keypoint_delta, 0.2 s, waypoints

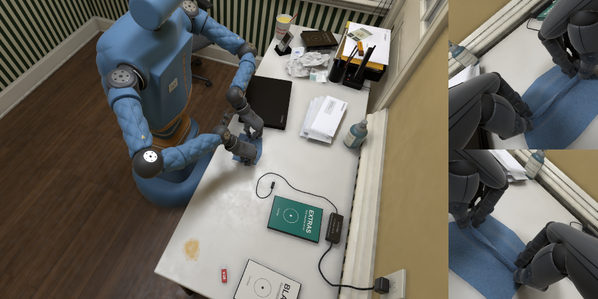R 92 1007 647, 1 100 6, 100 0 -9, 0, tips 16 35 124, 24 51 125, 6 51 125, -13 47 121. L 124 1008 762, -2 100 -6, -91 1 42, 0, tips 16 -37 124, 24 -52 125, 6 -53 125, -13 -48 121. Camera 1025, 0 82 57, 100 0 0

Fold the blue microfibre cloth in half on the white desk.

R499494498499499504499499504t503521493i499489496m500495498r500501500 L500492500495501504503501500t502478492i499512495m500505498r499499500
